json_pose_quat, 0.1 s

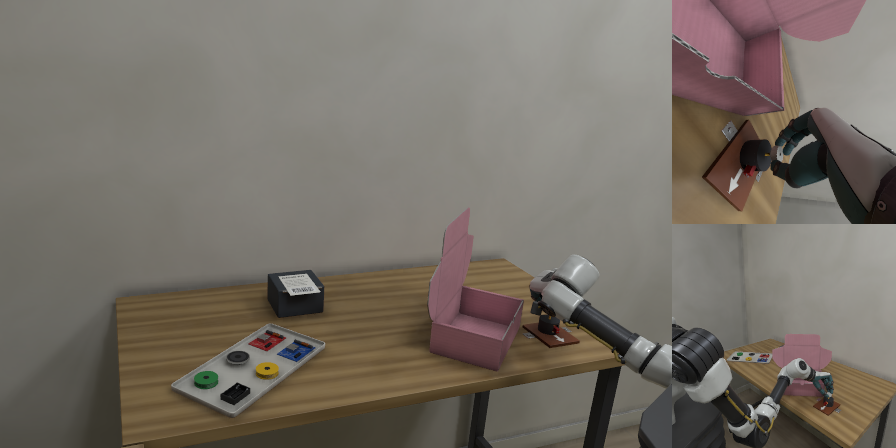R 539 -417 869, -4 -58 -81, 96 -25 14, 16, tips 16 31 124, 23 64 126, 6 60 125, -11 43 56, -22 42 51. Base. Camera -51 903 1510, 68 -66 -32, -69 -72 4
{"arm": {"position": [0.539, -0.417, 0.869], "rotation": [0.234, 0.767, 0.564, -0.196], "gripper": 0.016, "thumb": [0.016, 0.031, 0.124], "index": [0.023, 0.064, 0.126], "middle": [0.006, 0.060, 0.125], "ring": [-0.011, 0.043, 0.056], "little": [-0.022, 0.042, 0.051]}, "base": [0.000, 0.000, 0.000]}

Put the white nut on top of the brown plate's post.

{"arm": {"position": [0.540, -0.417, 0.868], "gripper": 0.000, "thumb": [0.016, 0.041, 0.121], "index": [0.022, 0.056, 0.123], "middle": [0.006, 0.058, 0.124], "ring": [-0.011, 0.044, 0.055]}}
